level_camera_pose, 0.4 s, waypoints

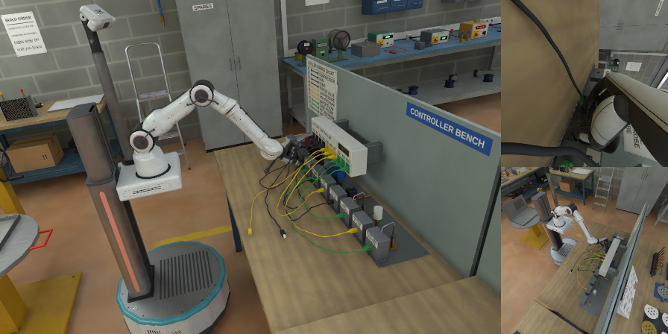R 173 884 1659, 77 61 18, -23 0 97, 8, tips 24 46 153, 26 85 156, 9 64 89, -14 61 79, -31 59 72. Base. Camera 912, -5 47 88, 99 11 0
R543721665577561518477500597008t500500500i500500500m500500500r500500500l500500500 B500500500

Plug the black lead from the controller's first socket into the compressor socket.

R536721663575564517477500597007t500501501i500503501m500496515r500496513l501497510
